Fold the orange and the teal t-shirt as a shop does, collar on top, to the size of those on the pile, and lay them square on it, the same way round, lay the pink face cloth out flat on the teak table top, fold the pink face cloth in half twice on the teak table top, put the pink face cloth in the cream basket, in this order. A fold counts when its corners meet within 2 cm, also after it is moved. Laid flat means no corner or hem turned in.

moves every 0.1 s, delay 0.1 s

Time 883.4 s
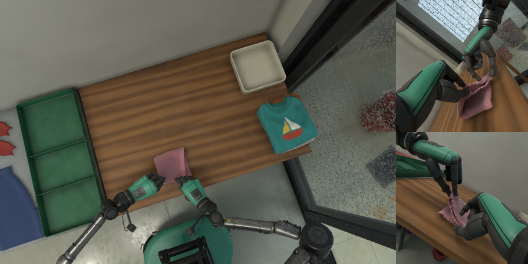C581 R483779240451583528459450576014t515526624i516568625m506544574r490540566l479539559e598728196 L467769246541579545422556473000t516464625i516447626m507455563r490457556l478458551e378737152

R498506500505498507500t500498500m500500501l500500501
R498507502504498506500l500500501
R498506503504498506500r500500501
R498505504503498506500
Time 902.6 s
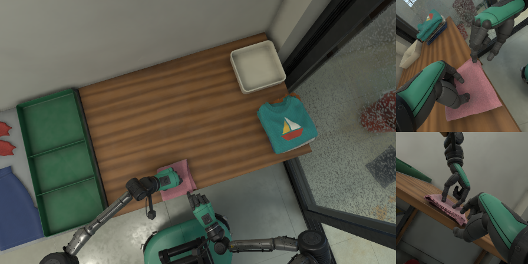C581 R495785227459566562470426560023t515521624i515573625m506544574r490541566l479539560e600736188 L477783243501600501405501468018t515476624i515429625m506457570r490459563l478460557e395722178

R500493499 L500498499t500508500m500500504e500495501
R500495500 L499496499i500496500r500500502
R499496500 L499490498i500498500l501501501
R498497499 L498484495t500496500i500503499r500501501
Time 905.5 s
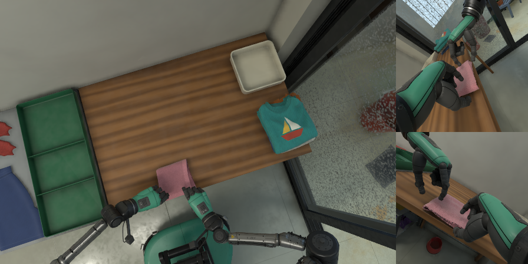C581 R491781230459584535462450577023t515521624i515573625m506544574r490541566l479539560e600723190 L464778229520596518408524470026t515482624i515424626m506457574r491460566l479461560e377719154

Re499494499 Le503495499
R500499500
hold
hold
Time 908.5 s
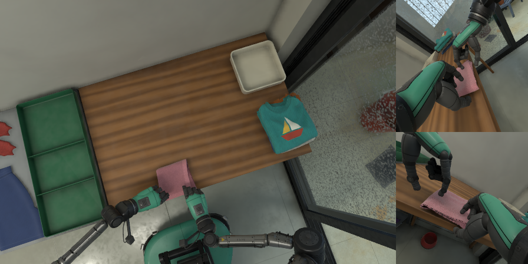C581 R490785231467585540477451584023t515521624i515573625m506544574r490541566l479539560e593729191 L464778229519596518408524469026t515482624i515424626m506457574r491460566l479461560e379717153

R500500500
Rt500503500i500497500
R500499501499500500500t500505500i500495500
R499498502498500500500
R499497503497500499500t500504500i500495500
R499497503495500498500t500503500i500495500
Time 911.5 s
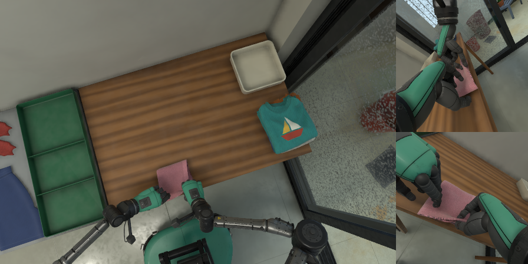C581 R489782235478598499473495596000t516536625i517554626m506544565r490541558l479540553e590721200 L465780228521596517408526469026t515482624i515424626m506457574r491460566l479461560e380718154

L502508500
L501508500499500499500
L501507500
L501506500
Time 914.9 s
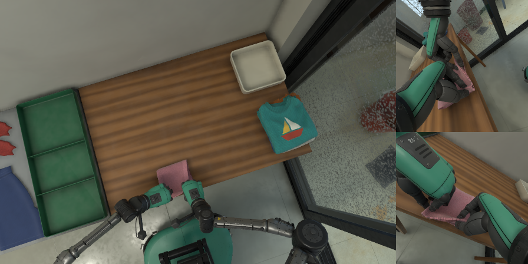C581 R489781235478598500473494596000t516536625i517554626m506545565r490542558l478541552e590721200 L470782230507599510406510468000t515465626i517449625m506457569r490460561l479460556e385713164

R501491501502499501500 L498490499502500496500r500499498l500499498
R501492502503499501500 L498492500502499496500m500499498
R501495502504498501500 L499495501502499495500r500499499l500499499
R502497502505498501500 L500497502503499494500r500499499l500499499
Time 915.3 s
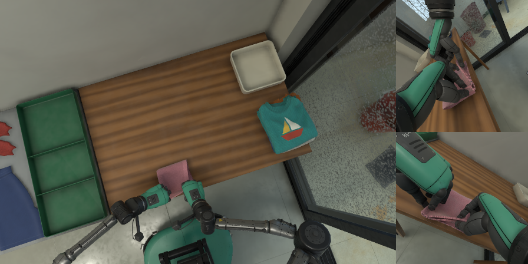C581 R489777235477597503472491595000t516536625i517554626m506545565r490542558l478541552e592720199 L470778230512598513407516468000t515465626i517449625m506456565r490459559l478460553e383713161

R503499502506497502500 L501498502503499493500
R504499503507497503500 L502499503504499492500r499499499
R505499504506497502500 L503500504504498492500
R505499505506497502500 L503500504503498493500
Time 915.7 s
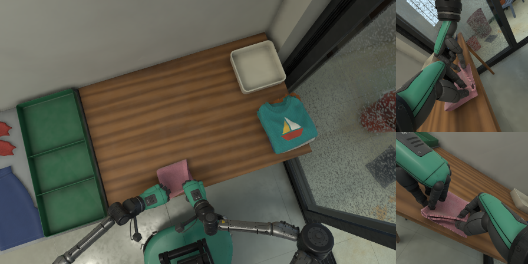C581 R490776237474596510469482593000t516536625i517554626m506545565r490542558l478541552e594719197 L470777231521596518409526468000t515465626i517449625m506456565r490458558l478459552e382717158

R505500505505497502500 L504500504502499494500
R505501504504497502500i501488496 L504500504502499495500
R505500504504498501500 L504500504502499496500
R503500503503499501500 L503500503502499497500
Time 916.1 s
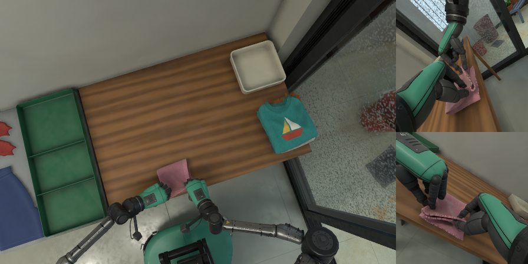C581 R492776239471595515465475590000t516536625i517554626m506545565r490542558l478541552e597718195 L472777233529593521412535467000t515465626i517449625m506456565r489458557l478459552e383721156

hold
L500499500
R500499500
hold
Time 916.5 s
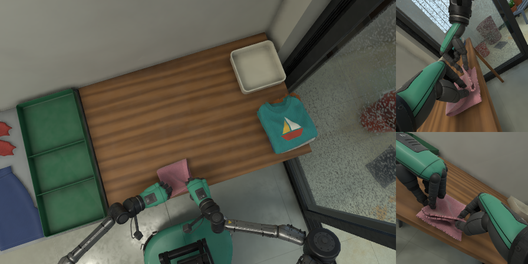C581 R492776240470594517465472589000t515536625i516554626m506545565r490542558l478541552e597717194 L473777234531592523413537467000t515465626i517449625m506456565r489458557l478459552e383723155

hold
R500496502 L500497501
R500492505499499500500 L500494504499500500500
R500489508 L500491505
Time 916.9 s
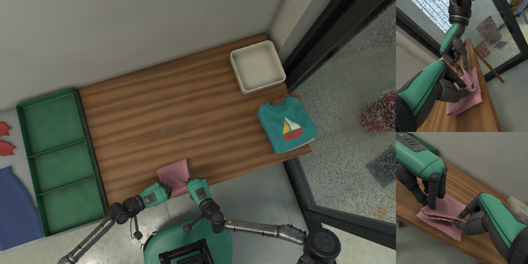C581 R492775240470594517465472589000t515536625i516554626m506545565r490542558l478541552e598717194 L473777234531592523413537467000t515465626i517449625m506456565r489458557l478459552e383722155

R500489509499499499500 L500491506498500500500
R500490508499499499500 L500491506e501492507
R500489508498499499500 L500491506498500500500e501492507
R500490508498499499500 L500492505498500501500
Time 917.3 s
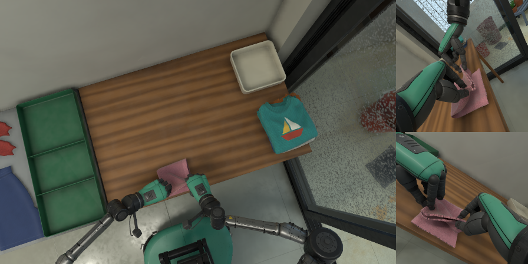C581 R492771243471594515463474589000t515536625i516554626m506545565r490542558l478541552e598715195 L473773237531593521413537466000t515465626i517449625m506456565r489458557l478459552e383720157

R500490508498498499500 L500493505498500501500
R500492506 L500494504498499500500
R500493505498498500500 L500495504498499500500
R500495503
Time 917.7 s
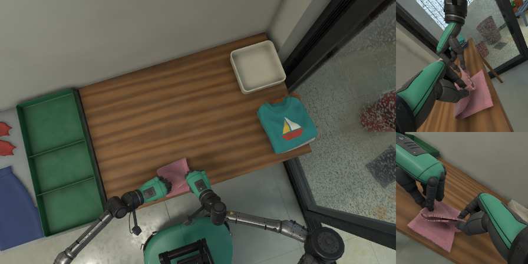C581 R492768246472595512461477589000t515536625i516554626m506545565r490542558l478541552e597713196 L473770238530593519414535464000t515465626i517449625m506456565r489458557l478459552e384718160

R501497501499499500500 L500499501499500500500
R502502498501499500500 L500502498
R502506495502500500500 L500504496501500499500
R502509493503500501500 L500508494502500499500
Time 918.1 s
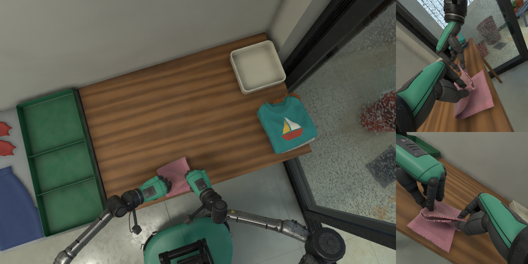C581 R493768246471595511459477589000t515536625i516554626m506545565r490542558l478541552e598712196 L473770239530594517414535464000t515465626i517449625m506456565r489458557l478459552e384718160

R502510492503500501500 L501509494502500499500
R503510492503500501500 L501510494502501499500
R503509493503500501500 L500509495502501499500
R501508494 L500509495503500499500
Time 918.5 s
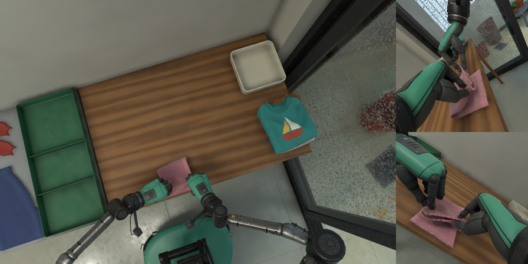C581 R493772243470594515460473588000t515536625i516554626m506545565r490542558l478541552e599714194 L474774237532593520414537465000t515465626i517449625m506456565r489458557l478459552e384721158

R500507494502501501500 L499508496503500498500
R500506495 L499507496502500498500
R500506495501501501500 L499506497502500498500
R500505497501500501500 L500505497502500498500
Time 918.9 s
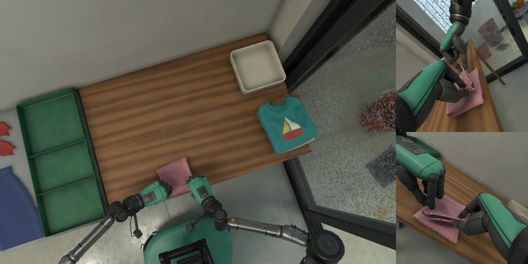C581 R493775241469593518461471587000t515536625i516554626m506545565r490542558l478541552e599716193 L473777235534591523415540467000t515465626i517449625m506456565r489458557l478459552e384724155

R500505497 L499505497502500498500
R500504497501500500500 L499505497
R500503497501501500500 L499504498501500499500
hold
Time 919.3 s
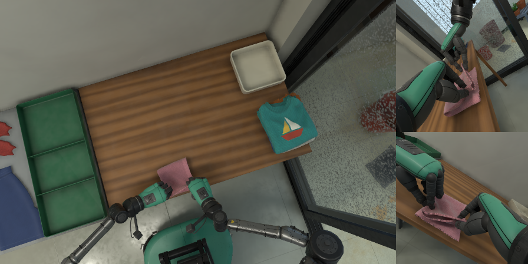C581 R493777240469593519462469587000t515536625i516554626m506545565r490542558l478541552e599717192 L473779234536590525416543468000t515465626i517449625m506456565r489458557l478459552e384727153

hold
hold
L498500499t501488496i502508497r500500501
L497500498t501496498i500499500m500501504r500501504l501502502
L496499498t500506498i498488500m500500506l500501503
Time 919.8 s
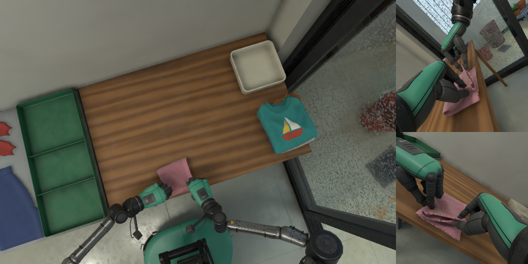C581 R493777240469593520462469587000t515536625i516554626m506545565r490542558l478541552e599717192 L473780234537590525416543468000t515465626i517449625m506456565r490458558l478459552e384728152

L496498498t500508499i498484500m500500506r500501507l501502506
L496498499t500509499i499485498m500500506
L497498499t500505500i499491499l501501504
L497497499i500497500
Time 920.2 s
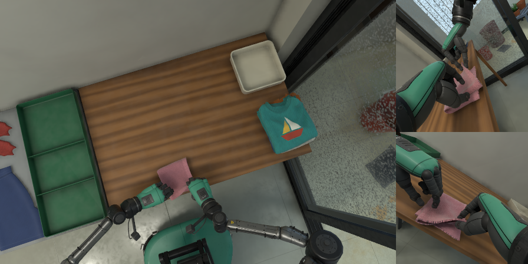C581 R493777240469593520462469587000t515536625i516554626m506545565r490542558l478541552e599717192 L471779233537590525416543468013t515473624i515433625m507456573r490459565l479461559e383728151

L497496498
L496494499i500501500
L496494499
L497492499
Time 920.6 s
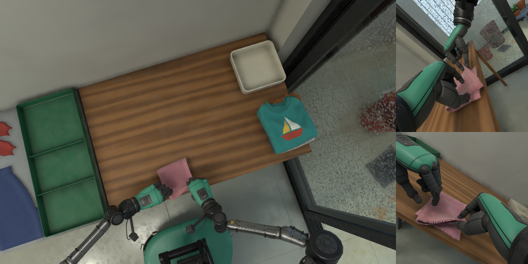C581 R493777240469593520462469587000t515536625i516554626m506545565r490542558l478541552e599717192 L470778233537590525416543468015t515474624i515432625m507456574r490459566l479461560e382727150

L497492498
R500500500 L497491499e496493499
L497492499e496493500
Re499497502 L499494499e498495500
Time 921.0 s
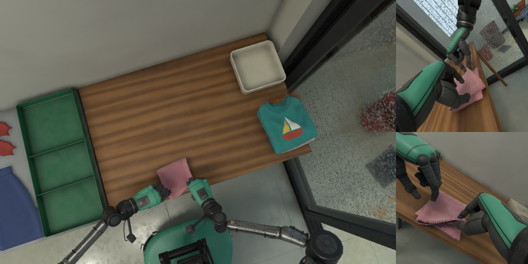C581 R493777240469593520462469587000t515536625i516554626m506545565r490542558l478541552e599717192 L468774232537590525416543468015t515474624i515432625m507456574r490459566l479461560e380725149

Le499499500
hold
L500500500
hold
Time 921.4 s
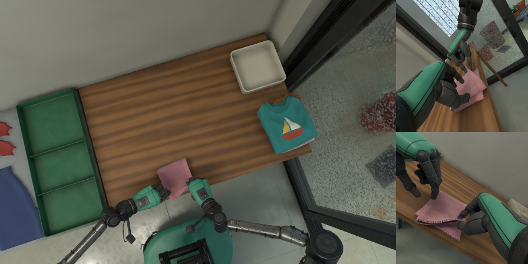C581 R493777240469593520462469587000t515536625i516554626m506545565r490542558l478541552e599716193 L468774232537590525416543468015t515474624i515432625m507456574r490459566l479461560e380724149

hold
R500499498i502489496
R501499497t500504498i500496498m500499502r499500502l501500501
R502498496t500493499i499509500m500499506r500498503l501499504
R502498496t500486499i499517499m500500506r500500505l501498506
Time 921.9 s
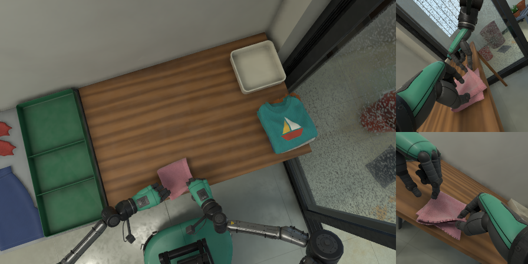C581 R494777239469593520462469587000t515536625i516555626m506544566r490542559l479541553e599716193 L468774232537590525416543468015t515474624i515432625m507456574r490459566l479461560e380724149

R502498496t500485500i499519499m500500503r500499503
R502498496i499512499m500500502r500500502l500499504
R502498496t500496500m500500502r500500502
R501498496m500500504r500500502
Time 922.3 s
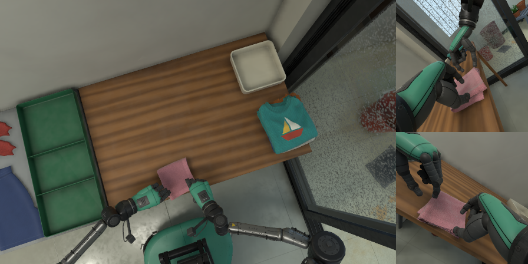C581 R494776238469593520462469587022t515521624i515573625m507544571r490540563l479539559e600716192 L468774232537590525416543468015t515474624i515432625m507456574r490459566l479461560e380724149

R501499496m500500502r500500502
R502498496m500500502r500500502
R502498496
R502498496
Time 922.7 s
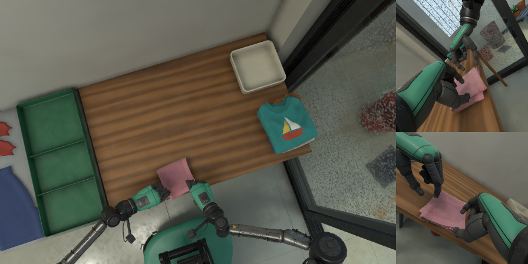C581 R495775236469593520462469587023t515521624i515573625m507544574r490540566l479539560e601715191 L468774232537590525416543468015t515474624i515432625m507456574r490459566l479461560e380724149

R501499496
R502499496
hold
R500499499
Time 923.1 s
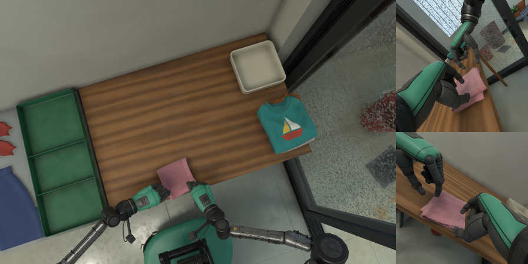C581 R496775235469593520462469587023t515521624i515573625m507544574r490541566l479539560e602714190 L468774232537590525416543468015t515474624i515432625m507456574r490459566l479461560e380724149

hold
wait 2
R502500499501499501500 L501500499t500507500i500493500
R504500497503498501500 L503501497498499501500t500508500i500492500
R506501496504498502500 L504502496497498501500
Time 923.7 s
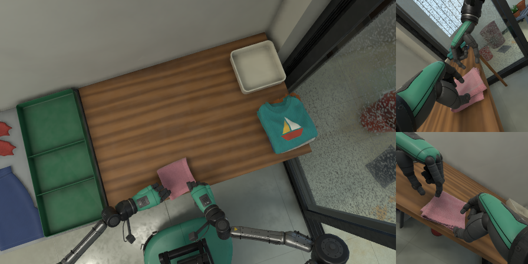C581 R496775234468593520462468587023t515521624i515573625m507544574r490541566l479539560e602714190 L469774232537590525416543468020t515477624i515429625m507456574r490459566l479461560e380724149

R507500496505498502500 L505502495497498502500
R507501496506498502500 L506503495497498502500
R508502495506497502500 L506503495496498502500
R508503494507497503500 L506505495495497502500
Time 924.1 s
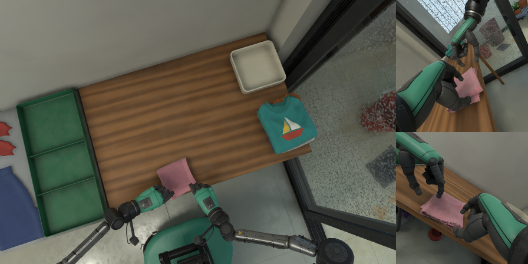C581 R499775233465590526460461583023t515521624i515573625m507544574r490541566l479539560e604712187 L471775230533592522416540463026t515482624i515424625m506456574r490459566l479461560e379721151

R509503495507497503500 L505505495495497503500
R508504494507497503500 L505505496496497503500
R508505494508496502500 L504505497496497503500
R507505493509496503500 L504507499496496504500
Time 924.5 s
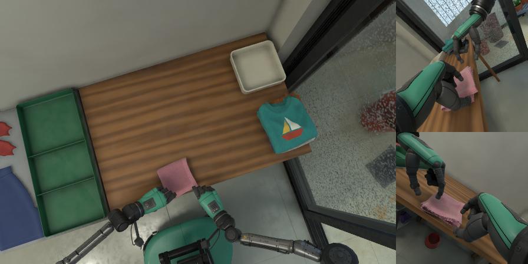C581 R502777231461586533458451577023t515521624i515573625m507544574r490541566l479539560e607710184 L472777228529594518416534457027t515482624i515424625m506456574r490459566l479461560e380718154

R507506493509497503500 L503507500498495504500e503486511
R507508493509498503500 L502508499499494504500
R506509493509498503500 L502507499500494504500
R505510493509498503500 L503507499501495504500e503502503
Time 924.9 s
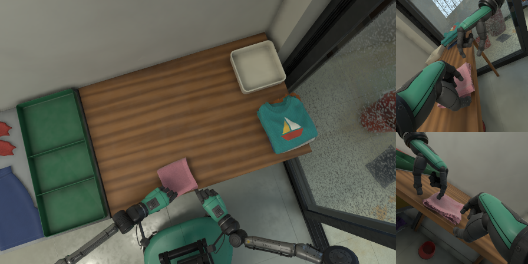C581 R505779229456580542457441568023t515521624i515573625m507544574r490541566l479539560e608710182 L473780228523596517418528450027t515482624i515424625m506456574r490459566l479461560e381713158

R505510493508498503500 L502507500501495504500e502507500
R504511494508498503500 L501507500501495504500e502511498
R504511494507498502500 L501506500501495503500e502513496
R503509495506499502500 L501505499501496503500
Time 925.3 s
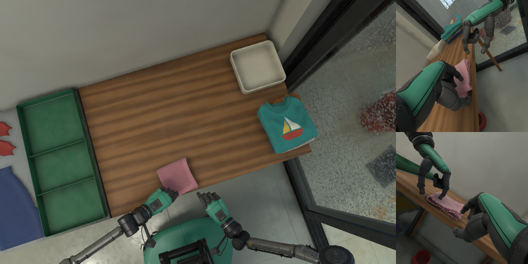C581 R506783226452573549458432560023t515521624i515573625m507544574r490541566l479539560e607713181 L474783228516597520420524445027t515482624i515424625m506456574r490459566l479461560e382716158

R502507496504499502500 L500505499501497502500
L500503500500498501500
hold
R500500500 L500500500
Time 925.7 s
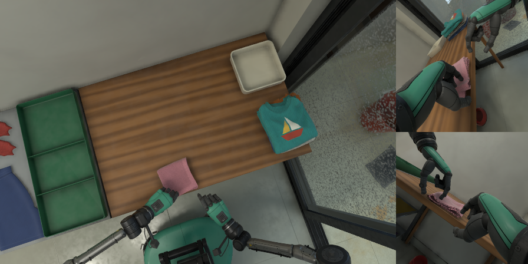C581 R507786225450569552459428556023t515521624i515573625m507544574r490541566l479539560e606716181 L474785228513597521422523442027t515482624i515424625m506456574r490459566l479461560e382720157

hold
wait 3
R500499500501500500500 L501500501501500499500t500495500i500504500
L502500501503500497500
R500500500 L502500501503500497500t500495500i500504500
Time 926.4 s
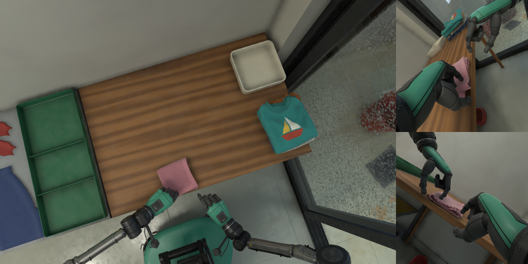C581 R507786225450569552459428556023t515521624i515573625m507544574r490541566l479539560e606716181 L474785228514597521422524442025t515481624i515425625m506456574r490459566l479461560e383720157

L502499502502500497500t500496500i500504500
L503498503500500500500t500496500
L503498502497500503500i500504500
L504497502495500507500t500496500i500504500
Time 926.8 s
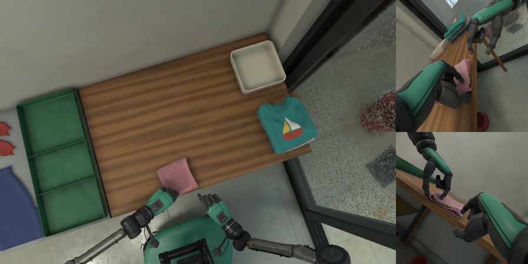C581 R507786225450569553459428555023t515521624i515573625m507544574r490541566l479539560e606716181 L475785229517596524423528442017t515475624i515430625m506456574r490459566l479461560e383721156

L504497503494500508500t500496500
L504498503495500508500t500496500i500504500
L504498503495500507500t500496500i500504500
L504498502495500506500t500496500
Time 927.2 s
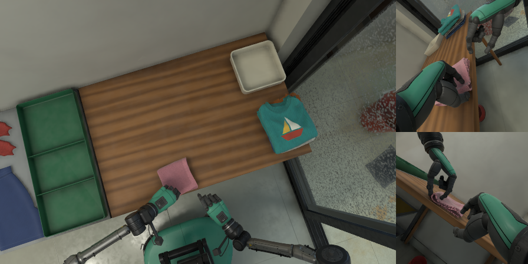C581 R507786225450569553459428555023t515521624i515573625m507544574r490541566l479539560e606716181 L476784230507598517421516441010t515471624i516434625m506456574r490459566l479461560e386718162

L503498502496500505500t500496500i500504500
L502499502497500504500t499496500i500504500
L502499502t499496500i500504500
Lt499496500i500504500
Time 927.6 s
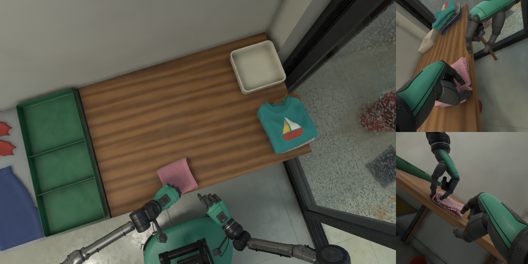C581 R507786225450569552459428555023t515521624i515573625m507544574r490541566l479539560e606716181 L477783231500599511420507440003t515466624i516439625m507456574r490459566l479461560e389716166

Lt500496500i500504500
Lt500495500i500505500
Lt500495500i500506500
Lt500493500i501507500
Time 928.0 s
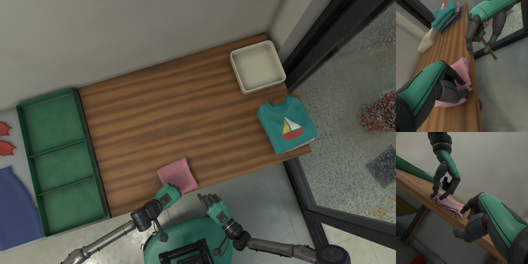C581 R507786225450569552459428555023t515521624i515573625m507544574r490541566l479539560e606716181 L477783231500599511420506440000t515463625i516442626m506456574r490459566l479461560e389716167

Lt500491499i501508499
Li501510498
Lt501491497
Lt501487495i502514496m500500497r500500498l500500498
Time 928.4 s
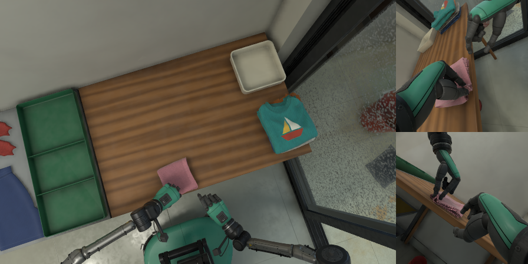C581 R507786225450569552459428555023t515521624i515573625m507544574r490541566l479539560e606716181 L477783231500599511420506440000t515462626i516444627m506456574r490459566l479461560e389716167

L499497500501501499500t501486495r500500497l501500497
L499495500503501497500m500500497
L498493500504502495500m500500497r500500497l501499497
L497494499504502494500m500500497r500500497
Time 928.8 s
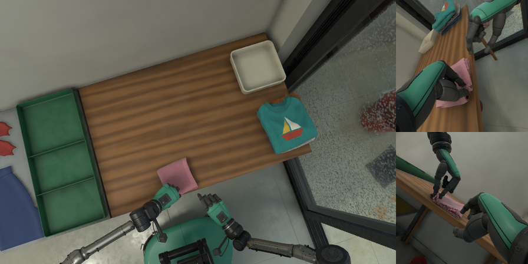C581 R507786225450569552459428555023t515521624i515573625m507544574r490541566l479539560e606716181 L477782231501599512420508441000t515464626i516446626m507456571r490459563l479461557e388715166

L495495500504502494500m500500497l500500498
L496497500504503493500m500500497r500499497l500500498
L494499501505504492500m500500497
L493500502505504492500m500500497r500499498l500499498
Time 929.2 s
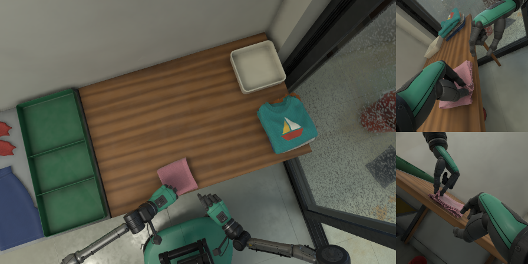C581 R507786225450569552459428555023t515521624i515573625m507544574r490541566l479539560e606716181 L476780231510598518419519444000t515463626i516445626m507456567r490459560l479461554e385716162

L492501502505504492500m500499498r500499498e492492494
L493500502505504492500l500499499e494490497
L492501502504503492500l500499499e495492497
L492500503504502493500e496500494
